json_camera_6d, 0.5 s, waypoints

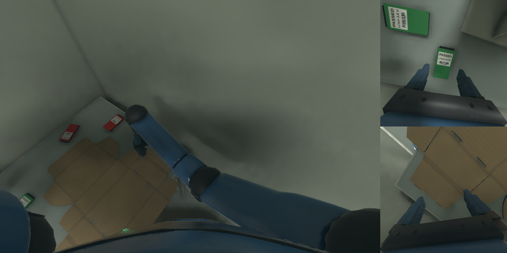R -158 101 796, 10 61 78, -96 27 -9, 94. L -789 321 645, 0 54 84, -49 73 -47, 68. Base. Head 0 57. Camera 772, 0 -54 -84
{"right": {"position": [-0.158, 0.101, 0.796], "rotation": [0.265, 0.741, -0.617, -0.959, 0.269, -0.088], "gripper": 0.094}, "left": {"position": [-0.789, 0.321, 0.645], "rotation": [0.873, 0.411, -0.262, -0.488, 0.734, -0.473], "gripper": 0.068}, "base": [0.000, 0.000, 0.000], "head": [0.002, 1.000]}

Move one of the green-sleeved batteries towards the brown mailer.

{"right": {"position": [-0.158, 0.100, 0.796], "rotation": [0.265, 0.741, -0.617, -0.959, 0.269, -0.088], "gripper": 0.094}, "left": {"position": [-0.787, 0.343, 0.680], "rotation": [0.861, 0.429, -0.272, -0.508, 0.728, -0.461], "gripper": 0.047}, "base": [0.000, 0.000, -0.001], "head": [0.003, 1.000]}
